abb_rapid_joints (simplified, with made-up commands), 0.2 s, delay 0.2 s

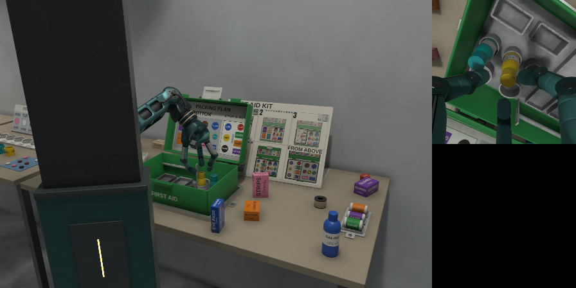R joints 44 -9 116 -43 -91 -103, 226 -258 923, 6 -14 -99, 58 81 -8, 40, tips 0 -29 152, 24 14 152, -24 14 152. Torso joints 811. Base. Camera -899 -193 1391, 94 -10 -33, -11 -99 -3
MoveAbsJ [44.1,-9.2,116.1,-42.7,-90.5,-102.7], v10, fine, tool0;
g_MoveTo 40.3;
Set_thumb [0.0,-29.2,152.4];
Set_index [24.3,14.0,151.9];
Set_middle [-24.4,14.1,152.3];
Set_torso [811.1];
Set_base [0.0,0.0,0.0];

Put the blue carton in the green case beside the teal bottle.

MoveAbsJ [58.3,-6.9,121.3,-42.2,-97.5,-116.7], v300, fine, tool0;
g_MoveTo 43.4;
Set_thumb [0.0,-30.3,152.3];
Set_index [25.9,14.9,151.9];
Set_middle [-26.0,15.0,152.3];
